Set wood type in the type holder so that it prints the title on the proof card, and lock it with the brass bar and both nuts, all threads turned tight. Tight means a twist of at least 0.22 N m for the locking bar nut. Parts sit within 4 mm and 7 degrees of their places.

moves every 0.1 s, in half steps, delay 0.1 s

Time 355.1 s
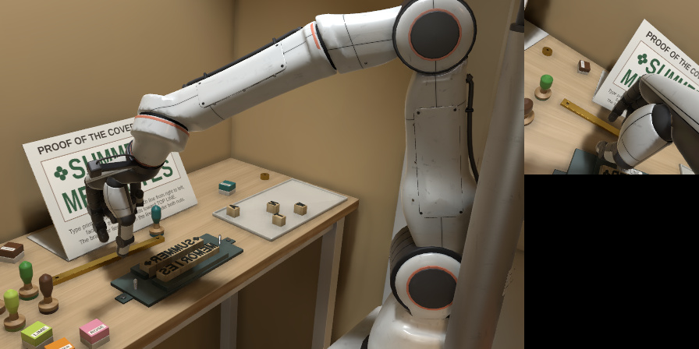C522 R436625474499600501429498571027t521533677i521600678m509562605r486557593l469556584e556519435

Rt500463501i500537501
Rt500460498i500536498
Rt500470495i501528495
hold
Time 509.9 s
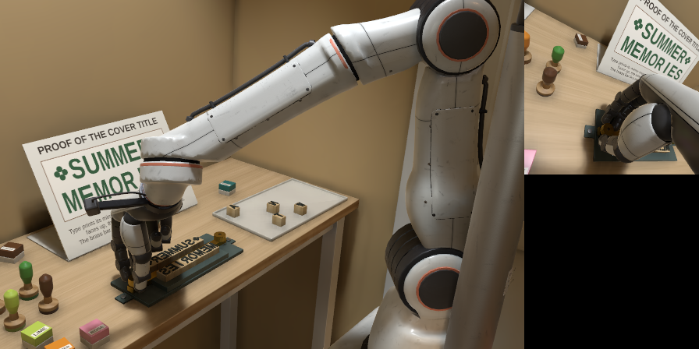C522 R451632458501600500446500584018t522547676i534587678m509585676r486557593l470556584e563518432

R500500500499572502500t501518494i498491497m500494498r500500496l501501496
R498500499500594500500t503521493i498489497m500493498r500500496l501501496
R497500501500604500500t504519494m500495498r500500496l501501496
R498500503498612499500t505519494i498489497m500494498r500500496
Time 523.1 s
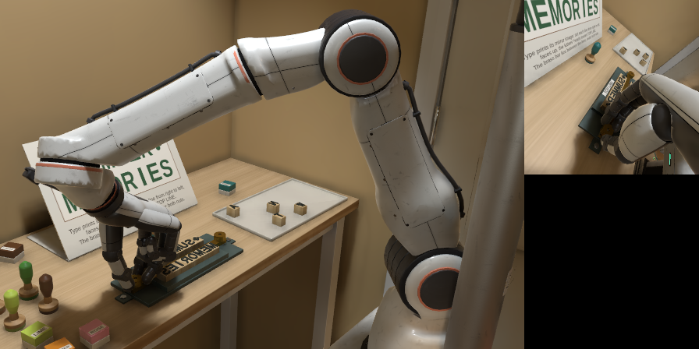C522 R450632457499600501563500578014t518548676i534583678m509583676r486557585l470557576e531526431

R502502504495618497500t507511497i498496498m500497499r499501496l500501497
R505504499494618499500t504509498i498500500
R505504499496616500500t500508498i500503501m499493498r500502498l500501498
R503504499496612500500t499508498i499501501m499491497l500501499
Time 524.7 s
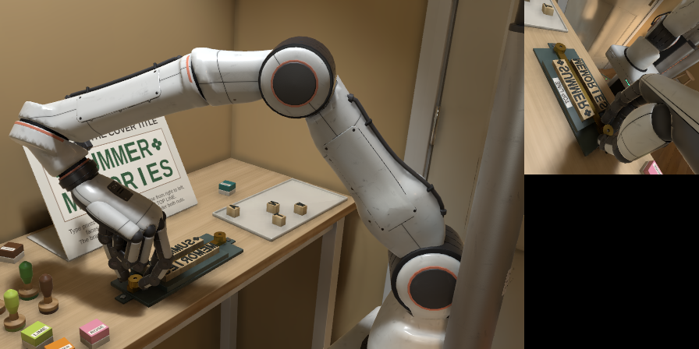C522 R450631457499600498599501512024t524545676i534591680m508589678r485561579l469559572e516535438

R500490504504380500500t498496500i500501498m500504500r500499502l500499502
R497492510505380503500t497495500r500499505l501497507
R503498499504382500500t498497501r501495507l501498505
R504500498503386502500r500498509l502496505
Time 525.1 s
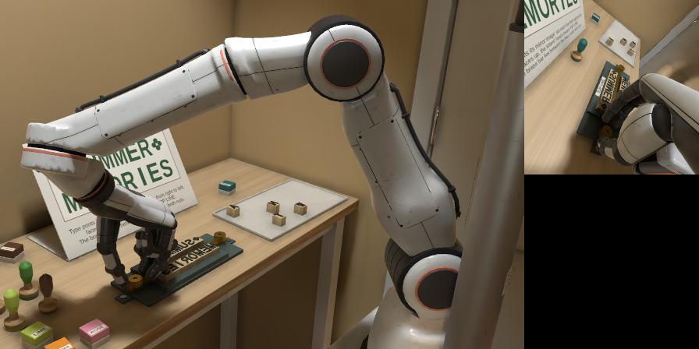C522 R450631458500600499553501585031t522541676i534592678m508592678r486559585l469557577e532526431

R503504499503388502500t499504500i500496500m501496500r500498509l501499507
R504504500502394504500t499505500
R504504500502400504500t500505500i500496500m501497501
R506504501501408503500t500504500i500496500m500496500
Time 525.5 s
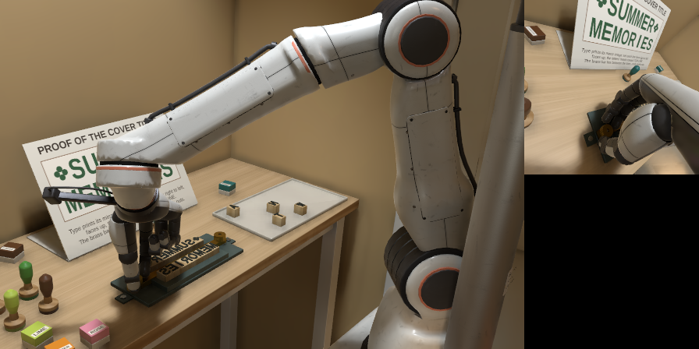C522 R450632458501600500483501599023t521544676i534589678m509587677r486557593l470556584e549520431

R504502500501426503500t501500500i500501500m500503501
R502502501500488504500t501507498i499497499m500501501r500501499l500500499
R500500500500550504500t501515496i498493498m500498500r500500496l501500496
R498502499499586502500t502521493i498489497m500493498
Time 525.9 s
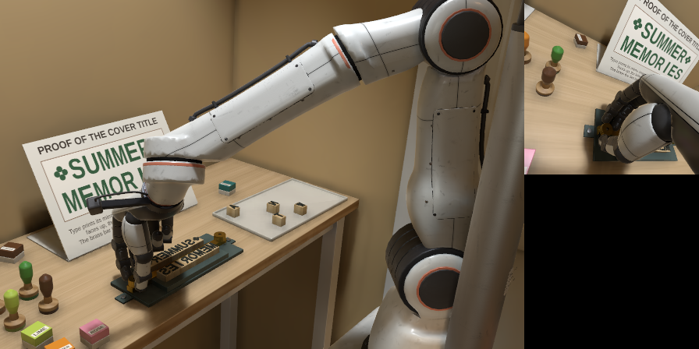C522 R451632457500600500461500592017t521548676i533587677m509584676r486557592l470556583e559518432

R498504499498600499500r500500496l501501496
R497502501499606497500t504519494m500494498r500500496l501501496
R498502503499614497500t504517495r500501496
R498502503499614497500t505515496i499492498m499495499r500501496l500501497
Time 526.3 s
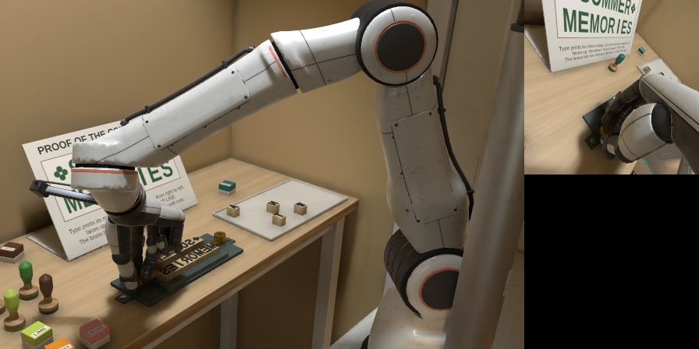C522 R450632457499600501540500592014t519548676i533586677m509582676r486557587l470557578e536524430

R497502505497618498500t505515496i499493498m499496499r500501496l500501497
R500502504497618498500t507513497i498495499m500496499r500501496l500501497
R505504503497618498500t508511497i497498499m501496499r500501496l500501497
R506504501497618498500t504509497i499502500
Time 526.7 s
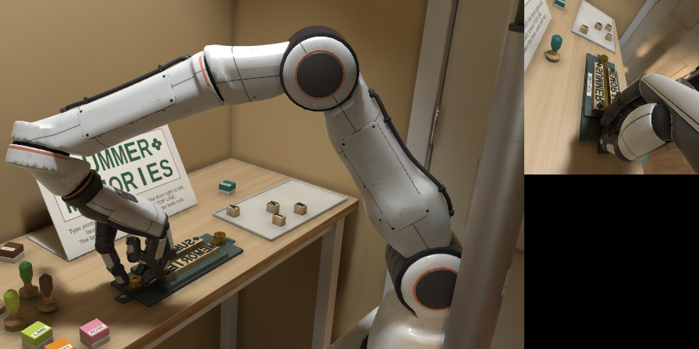C522 R449632458499600501593500537014t522549676i534582677m508586677r486558583l470558574e520532434

R502504504496616500500t501508497m500496498r499502498l500501498
R502504504496608500500m500494498
R502504504495592501500t501510497i499499500m500493497r499502499
R502502504496562502500t501514496i499498500m500491496r500502499
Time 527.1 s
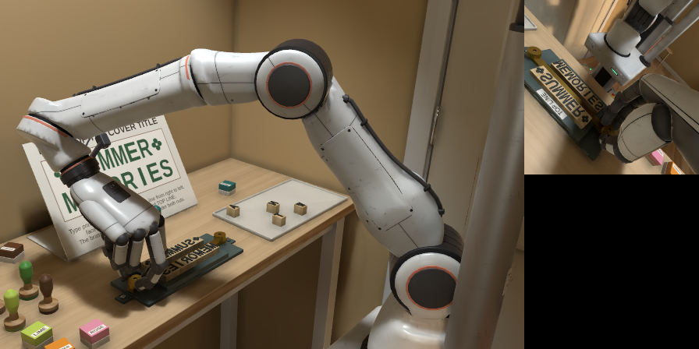C522 R450632458501600501590500456015t523548676i534583676m509586677r486560580l469559572e513538444

Rt501515496i499495499m499490496
hold
R502500501499500502500t501514496
Rt501513496i499496499
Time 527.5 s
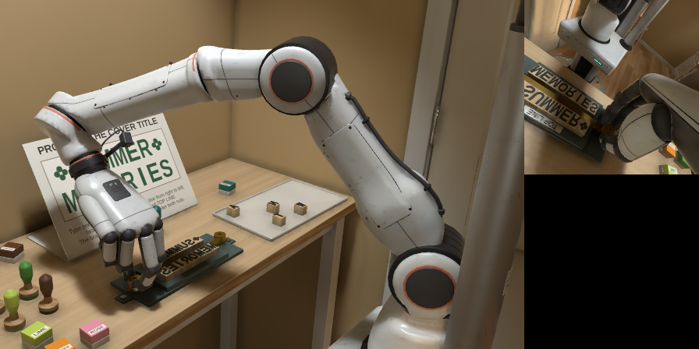C522 R450632458500600500580500440014t523549676i534584677m508585677r486561579l469559572e515538447

Rt500511497m500492497
R502500501499476502500t500505499i499498500m500496499
R502500501499444502500t499500500i500500499m500501500
R503496499502416501500t500499500i500501500
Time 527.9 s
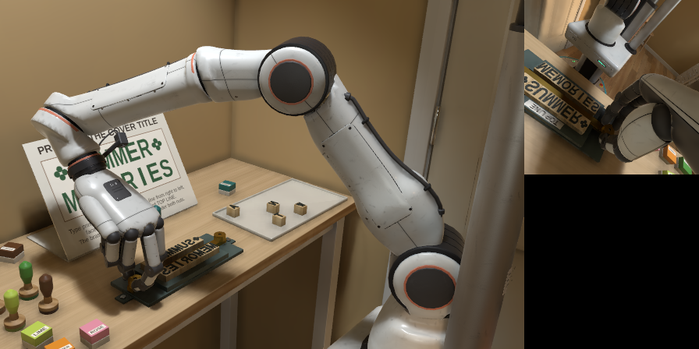C522 R450632458500600499590500457016t524548676i534585678m508586677r486561579l469559572e514538445

R503490499502398501500t499499500i500502500m500502500
R502488497503390499500t499498500i500501500m500502500
R503490499504390500500t499498499i500500499m500504500
R502492501504388500500t499497499i500500499
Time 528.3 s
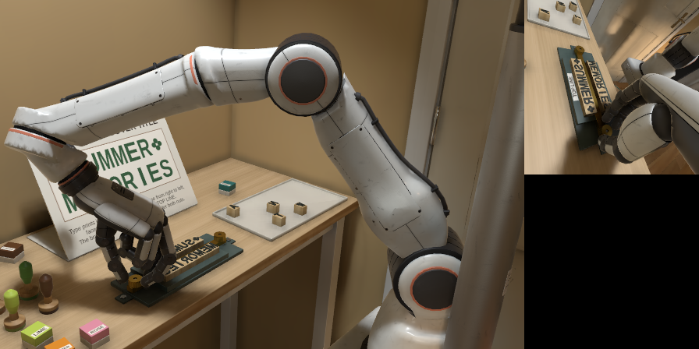C522 R450631458499600499597501526022t523545676i534589678m508588677r486561579l469559572e516535438

R503494499504390500500t500498500
R504496498503390502500t499497500i500502500m500502500r500497504l501498505
R505496499503390502500t499498501i500502501m501502501r500495506l500498505
R504494500503390502500t499498501r500499507l501497509
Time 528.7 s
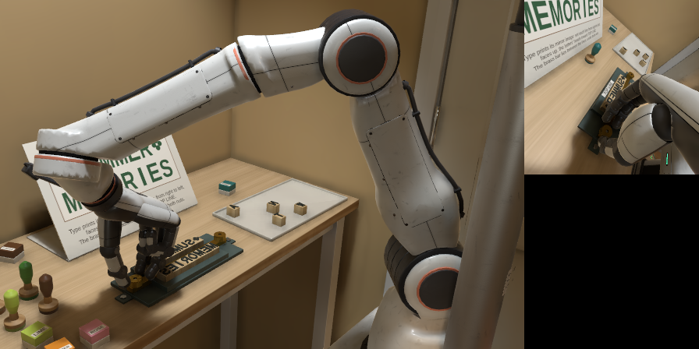C522 R450631458500600499544501590027t522542676i534591677m508591677r486559582l469558574e531526431

R504494500501396503500r500499504l500499505
R504494500501398503500r500500503l500500504
R504494500502402504500r500500503l501500502
R504496500502410504500i500501500r500500503l501500502
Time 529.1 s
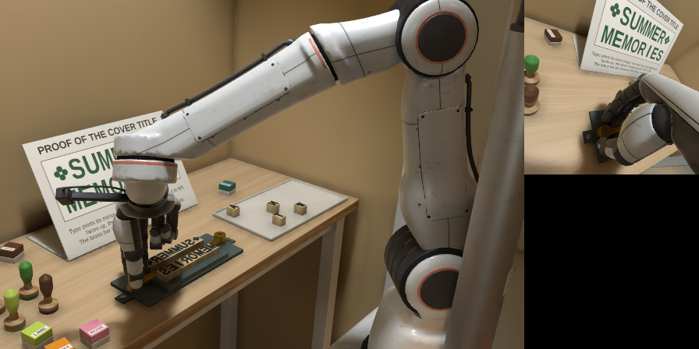C522 R450631458501600500458501591030t522541677i534592678m509593678r486557589l469556582e560518432

R503496502500430504500r500500503l501500502
R502494504500446504500r500500503l500500502
R503494502500450504500r500500503l500499502
R503496502498452503500
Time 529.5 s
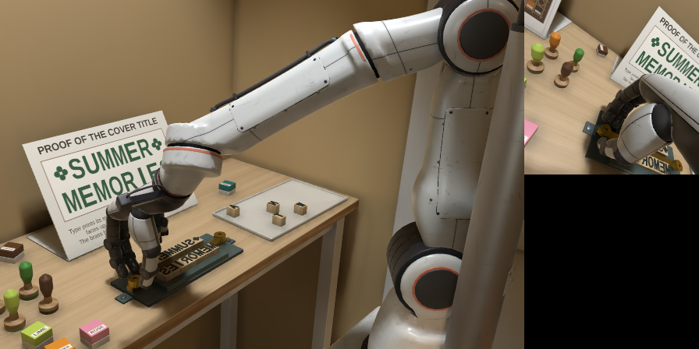C522 R451631457501600500424501565031t522541677i534593678m509593678r486558592l469556584e569518433

R502498504499460502500
R500498504501468503500l501500500
R501500503501472503500
R501500503499472502500
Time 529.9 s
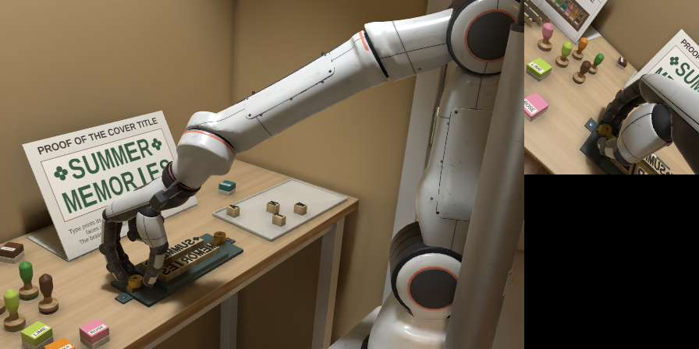C522 R451631458501600501407500538031t522541677i534593678m509592678r486557593l470555585e573518432

R501500503499472502500
R501500503499474502500
R502500504499474502500
R501500503499472502500t500504500i500496500m500497500
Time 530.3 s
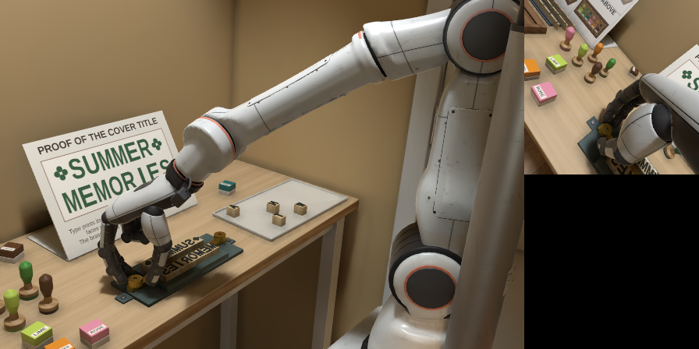C522 R451631458500600501402500517031t522541677i534593678m509592678r486557593l470555585e572518432

R501502503500472500500t500509500i500490500m500491500
R501504503500470500500t500506500i500493500m500495500
R501504503499466502500t500508497i499496498m500497498r500500499l500500498
R502504501497468501500t501516494i498492496m499495496r500500496l500500496
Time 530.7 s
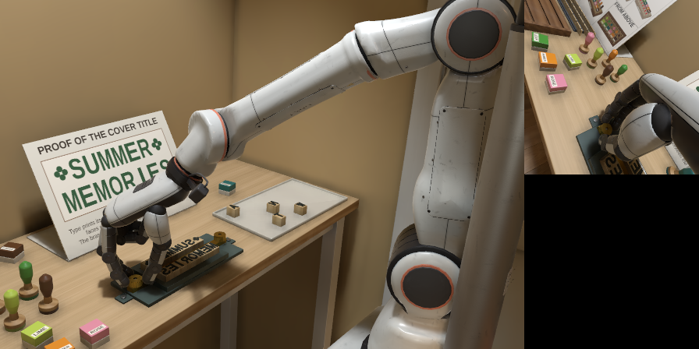C522 R451632458500600501400500497019t522547677i534588679m509586678r486557593l470555585e569518433

R502504501498474499500t502527489i497486494m499489494l501500496
Rt502527490i497485495r500500496l501501496
Rt503527490i497484495m500490496r500500496l501501496
R502500501499502502500m500491497r500500496
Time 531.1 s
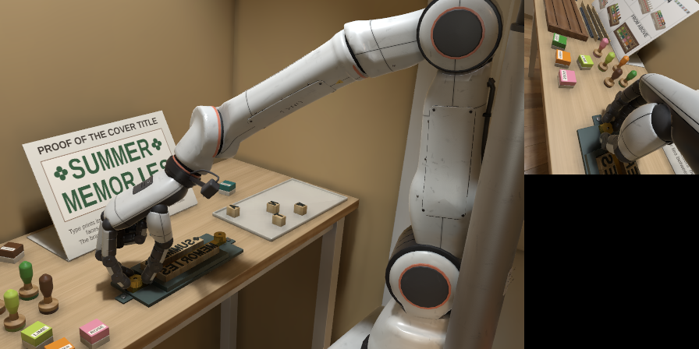C522 R451633458500600500402500482014t522550675i533588678m508583675r486557588l470556579e565518434

Ri498484495r499501496l500501497
R502500501500504500500r499501496l500501497
R502500501500508500500
R503500499500518500500t502526490r500501496l500501497
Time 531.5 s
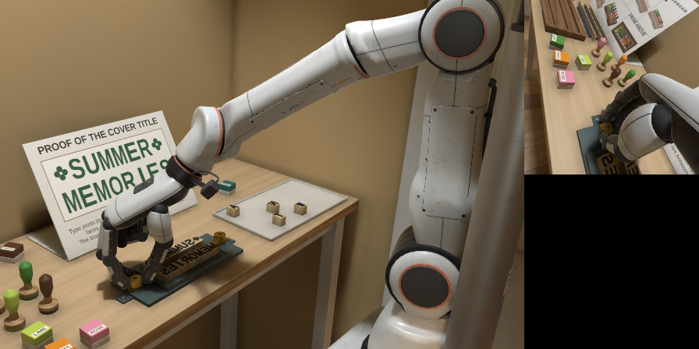C522 R451633458500600500401500485014t522550675i534587678m508582676r486558584l470558576e566518434

R501500498501528498500
R501500498501530498500
R500500500500528500500m500492496r500502498l500501499
R502500501500526500500
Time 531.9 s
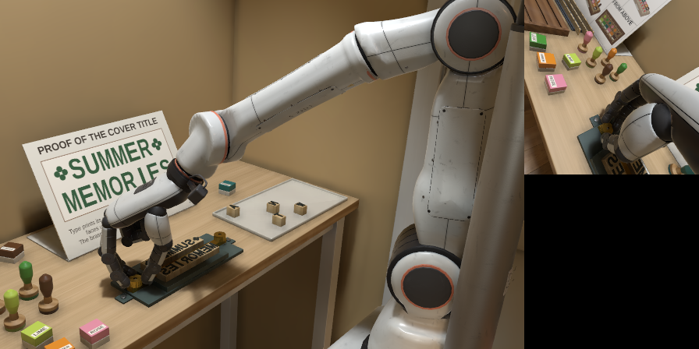C522 R451633458500600500400500507013t519551675i534586678m508582676r486559580l469559573e570518432

R502500501500526500500
R500500500500526500500
R500500500500526500500
R500500500501526498500t506526491r499501500
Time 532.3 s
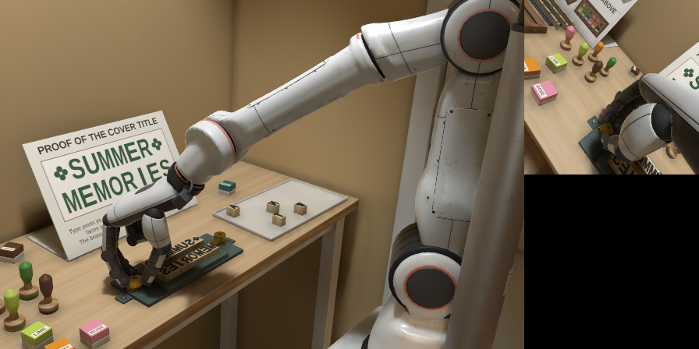C522 R451633458500600499404500527013t519551675i535586678m508583676r486560579l469559573e572518432

R500500500501528498500
R500500500500530500500
R500500500500530500500
R500502500501530498500
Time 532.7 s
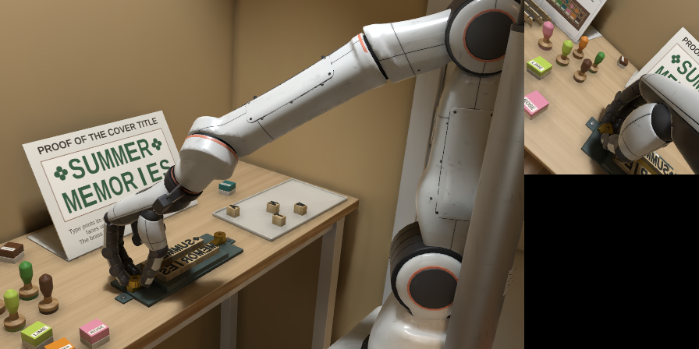C522 R451633458499600499412500548013t519551675i535586678m508583676r485561580l469559573e572518432

R500502500501530498500t507526490
R500502500500530500500
R499500502500534500500
R499502502499538497500t507524491i497487495
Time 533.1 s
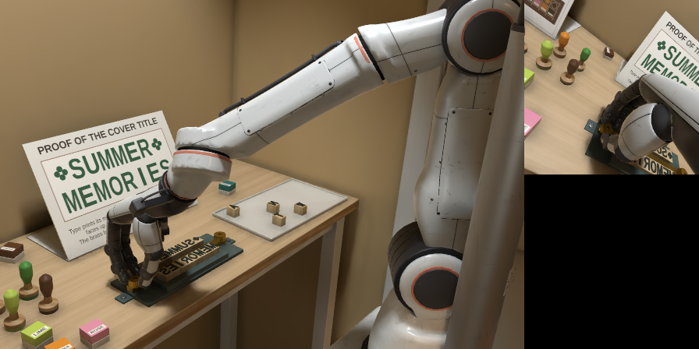C522 R451633457499600500426499567013t520550675i535586678m509582676r485561580l469559573e569518433

R499500502499528497500t503511496i498494498m500496498
R499498502t499500500i500501500m500501500
R499496502t500499500
Rt500499500i500502500m500502500
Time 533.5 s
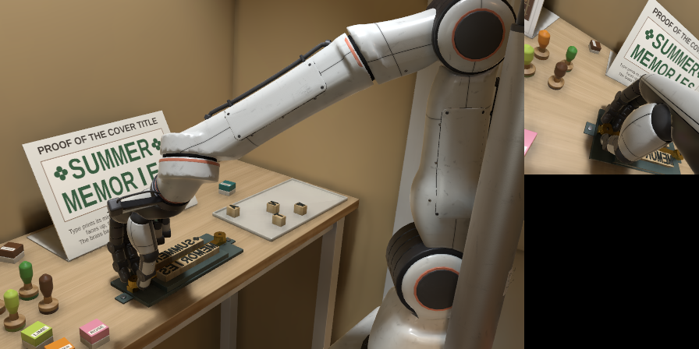C522 R451632457500600500435500576017t519548676i535588678m508583676r485561580l469559573e567518433

R502494501500500500500t500499499i500502500m500503500
R502492501t500498499i500504500m500504500
Rt501492500i500506500m500509501r500499502l501497504
Rt502492501m500507502r500497509l500498504
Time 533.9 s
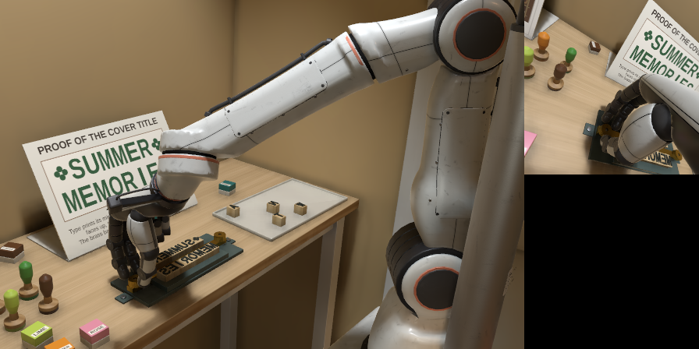C522 R451631457500600500435500576022t519546675i535590678m509587676r485561580l469559573e567518433

Ri499503500m500505501r500498506l501498508
Rt501498501m500502501r500499504l501499505
Rt500500501m500500501r500499507l501499507
R502502501500482500500t500502500m500500501
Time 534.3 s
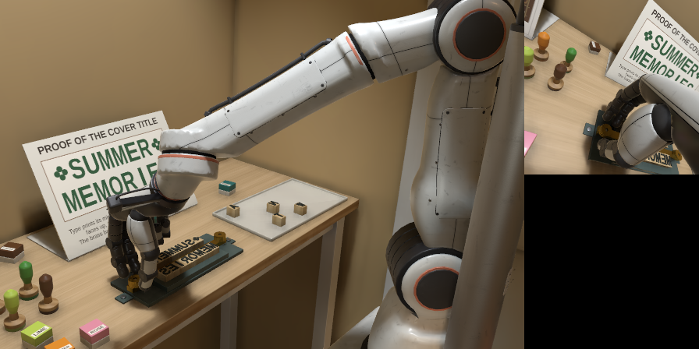C522 R451631458500600500435500576034t521539676i534594678m509594678r486558588l469556581e567518433

R502506501500454500500t500501500i500501500
R503506502500448500500t500502499m500499499
R502500504499460502500t501506499i500498500m500497499r500500499l501500499
R501498503499470502500t501510498i499495499m500495498r500500496l501501496
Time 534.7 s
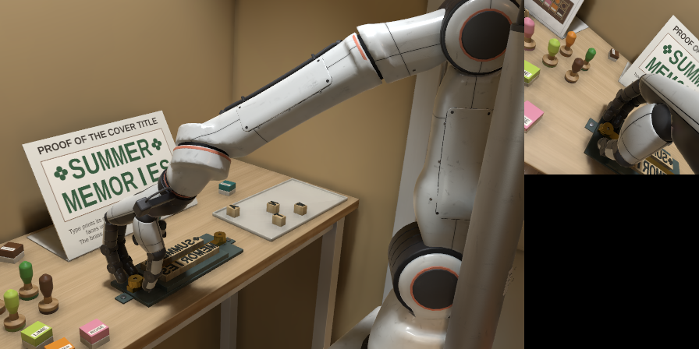C522 R451633457501600500414501551031t521542676i534595678m509592677r486557593l469556584e571518432

R502498504499474502500t501512498i499494499m500495499
R503498502499474502500t499495501i500500501m500502501r500500502l500499502
R502496501499474502500t499491502i501502501r500500503l500500503
R501496503499474502500t499490502r500500503l500500502
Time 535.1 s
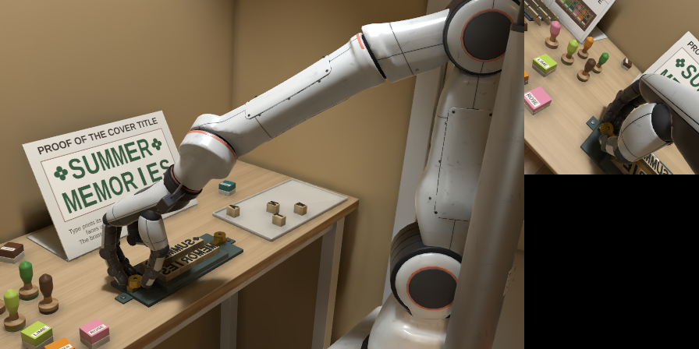C522 R451633458501600500405501532028t521543676i533592678m509591678r486557593l470556584e572518432

R501498503499474502500t500500501i500498500m500498500r500500501l501500501
R501500503499474502500t500510500i500492500m500491500r500500501
R501500503499474502500t500514500i500488500m500488500
R502500501500474500500t500505499i500498500m500499500
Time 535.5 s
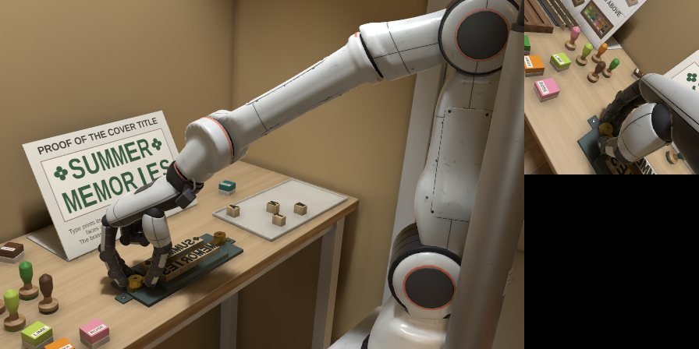C522 R451633458500600500401500515021t521546677i534588678m509587678r486557594l470556585e571518432

R502500501500472500500t501511496i499496498m500499498r500501497l500500498
R503500499497474501500t502522491i497490495m500495495r500500496l500500496
R502498501499484502500t503527489i497485494m500490494r500500496l501500496
Rt503526490m500490496r500500496l501501496
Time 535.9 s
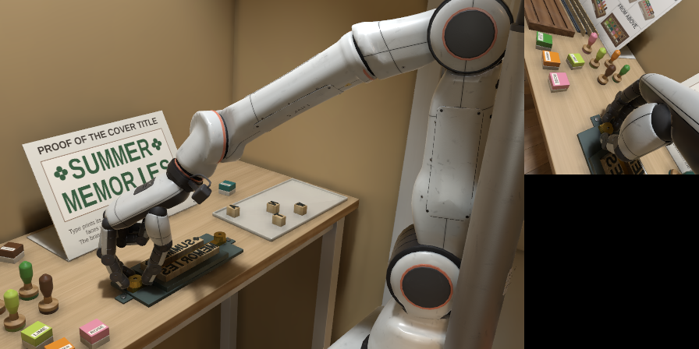C522 R451633458500600500400500495014t521551675i533588678m509583676r486557590l470556581e568518433

R500496500500502500500t503527490i498482494m499489496r500500496l501501496
Rm499490496r500501496
R500496500500504500500t503524491i498484495m499492497r500501496l500501497
R502498501500506500500i497486495m500493497r500501496l500501497
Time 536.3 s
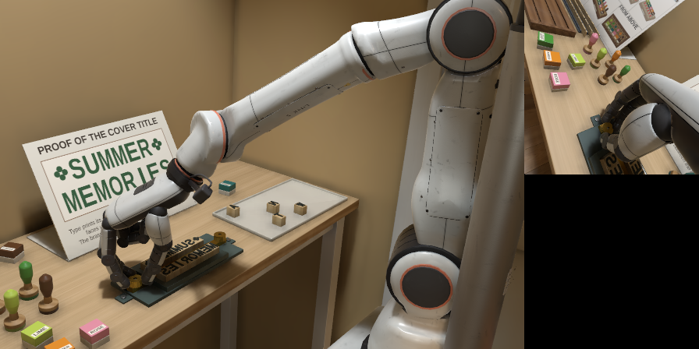C522 R451633458500600500400500496013t521550676i535587678m508582676r486557586l470557578e568518433

R502498501500514500500t503525491i497485495r500501496l500501497
R502498501500522500500t503523491i497486495r499501496l500501497
R502498501500526500500t503520493i497487496m500495498l500501497
R503498499500526500500t504523492i497486495m500493497r499502498l500501498
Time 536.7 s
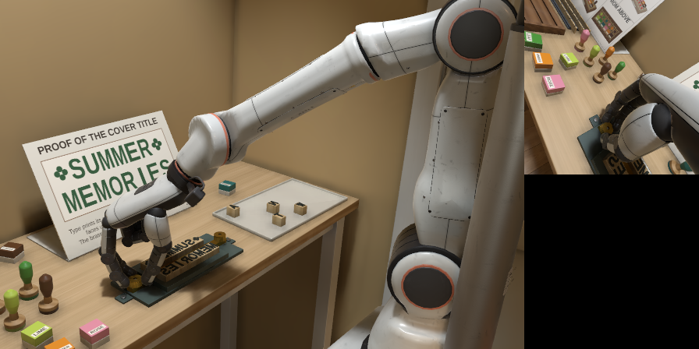C522 R451633458500600500400500509013t520550675i535587678m508582676r486559581l469558574e570518432

R501498498500528500500t504526490i496484494m500492496
R501498498500528500500t505528490m500491496r500502499
R501498498500526500500i497483495r500502499
R500498500500526500500
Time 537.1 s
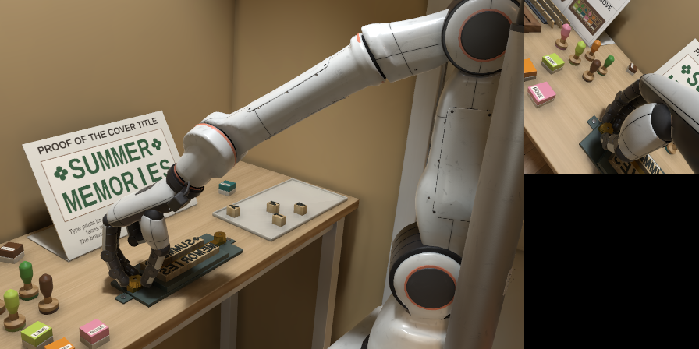C522 R451633458500600500404500529013t520551676i534587678m509582676r486560579l469559572e572518432

R500498500501530498500i497483494
R501498498501532498500
R501500498500534500500
R500500500500536500500
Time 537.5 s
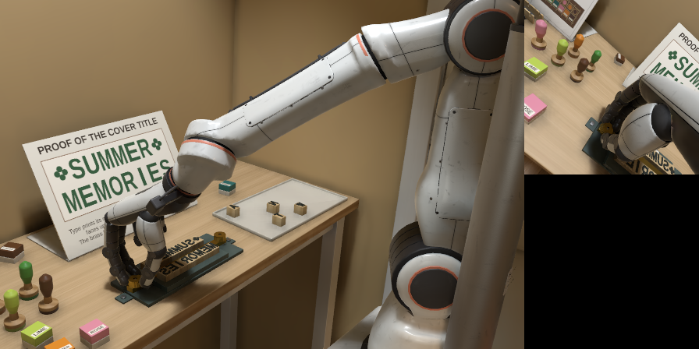C522 R451633458499600499415500553013t519550676i534587678m509583676r486561579l469559572e571518432

R500498500501536498500
R500500500501534498500
R500500500501534498500t507523492i498488496m499491496
R500498500501524498500t504509498i499496499m499496499
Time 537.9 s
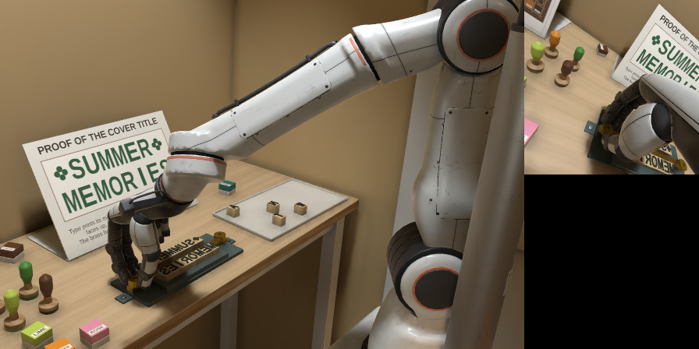C522 R451633457499600500430499571014t517550676i534585677m509584677r486561579l469559572e569518433

R502498501t502500500i500501500m500499499
R503496502498502499500t502499500i500502500m500499499
R503494502t502499500i500503500m500500499
R502492501t502499499i500503500m500501499
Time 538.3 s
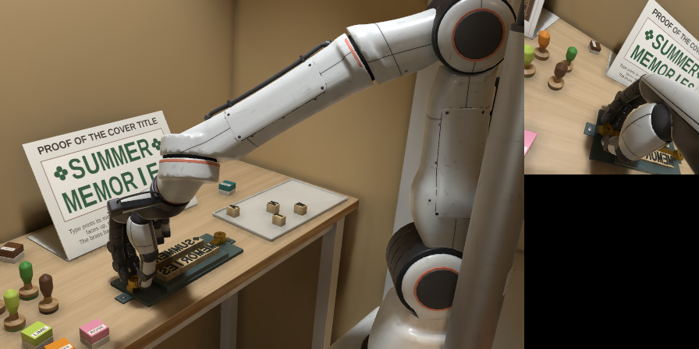C522 R451632458499600500435499576019t517547676i534588677m509585677r486561579l469559572e567518433

R502494501t501495500i500506500m500505500r500499501l500499501
R502496501t503491500i500507500m500508501r500498506l501498505
Ri500504500r500498505l500498504
Rm500504501r500498509l501498508
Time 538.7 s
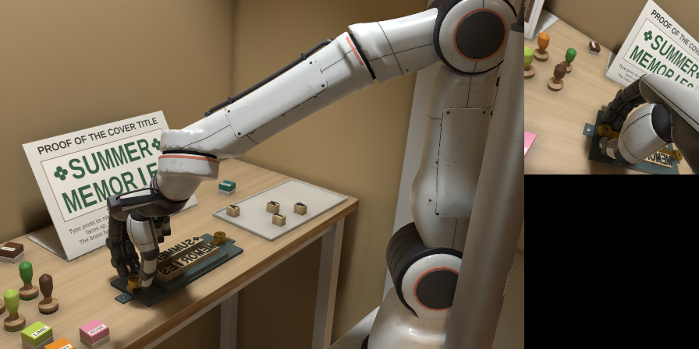C522 R451631458500600500435500576033t520539676i534595678m509593677r486559584l469557576e567518433

Rr500499506l501499505
R502500501500498500500t501502501m500499501r500498508l501499507
R502502501500478500500t501502500i500501500m500499500r500499505
R502506501500456500500t501507499i499498500m500497499r500500501l501500501
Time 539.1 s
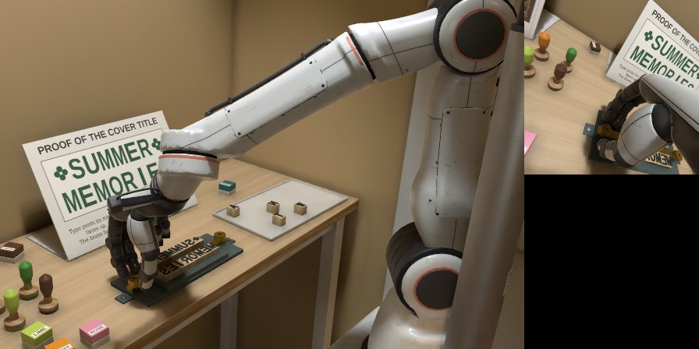C522 R451632457500600500433500574034t521539677i534594677m509593678r486557592l469556583e567518433

R503506502500448500500t500501500i500498501m500500499r500500501l501500501
R502502504499458502500t500504499i500499500m500498499r499500500l501500500
R502498504499468502500t500498501i500499500m500501501r500500501l500500501
R503496502499472502500r500500501
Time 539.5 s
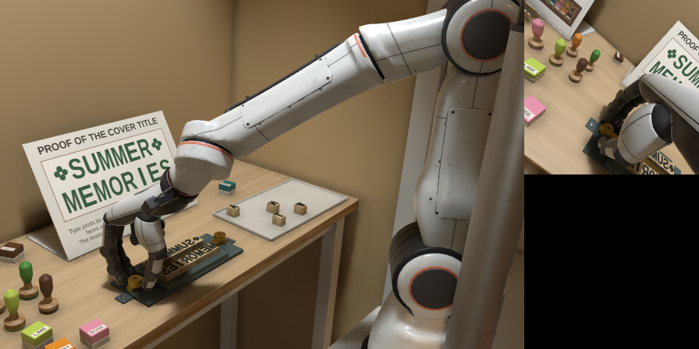C522 R451633458501600500411501545028t521543676i534593678m509591677r486557593l470556584e571518432

R502496501499474502500
R501498503499474502500t500499500
R501498503499474502500
R501498503499474502500
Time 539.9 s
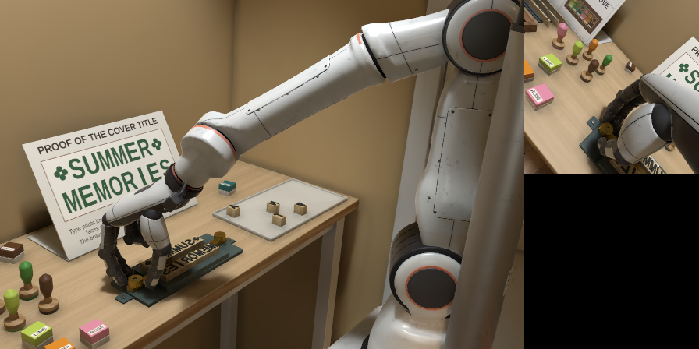C522 R451633458500600500403500526031t521541677i533592678m509593678r486557594l470556585e572518432

R502498501500474500500t500501500m500499500
R502498501500472500500t500506500i500495500m500493500
R502500501499470502500t500512500i500489500m500488500
R501500503499468502500t500511500i500489500m500489500
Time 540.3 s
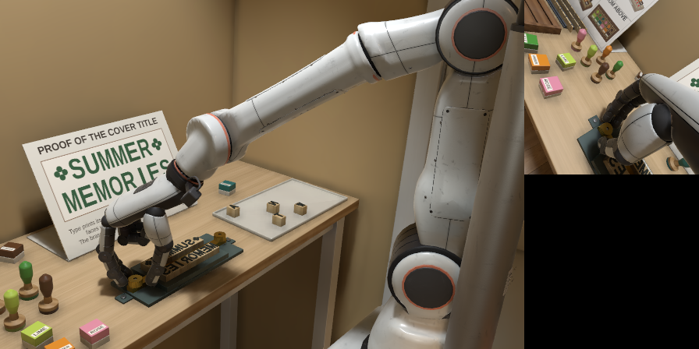C522 R451633458500600500400500504020t521546677i534589678m509586678r486557594l470556585e570518432

R501500503500468500500t500504500i500501500m500494500
R503502502498468499500t501506498i499495498m500498498r500500499
R504502500498476499500t501518493i498490496m499494495r500500496l501500497
Rt502525490i497484495m499490494
